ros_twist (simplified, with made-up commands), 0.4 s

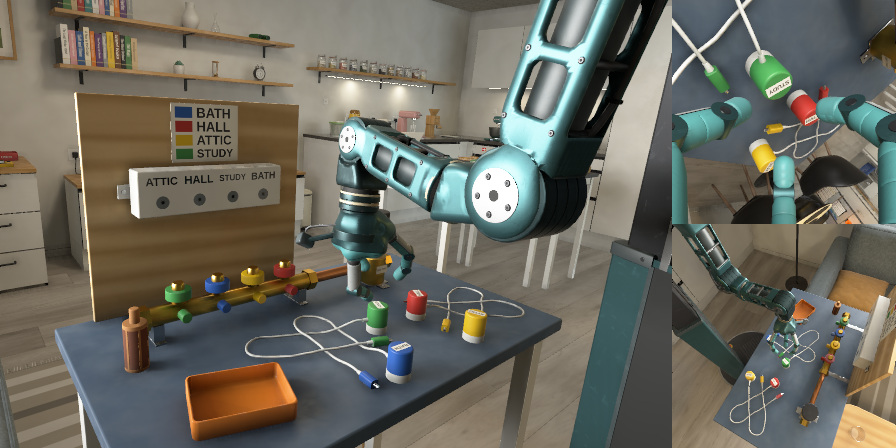R 144 -365 116, -40 -41 -82, -57 -59 57, 56, tips 0 -36 152, 31 18 152, -31 18 152. Base. Camera 388 324 395, -23 -94 -25, -97 22 6

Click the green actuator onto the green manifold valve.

twist: {linear: {x: 0.000, y: 0.000, z: -0.017}, angular: {x: 0.00, y: 0.00, z: 0.00}}
gripper: {position: 0.056}
thumb: {thumb_x: 0.000, thumb_y: 0.000, thumb_z: 0.000}
index: {index_x: 0.000, index_y: 0.000, index_z: 0.000}
middle: {middle_x: 0.000, middle_y: 0.000, middle_z: 0.000}
cmd_vel: {linear: {x: 0.000, y: 0.000}, angular: {z: 0.000}}
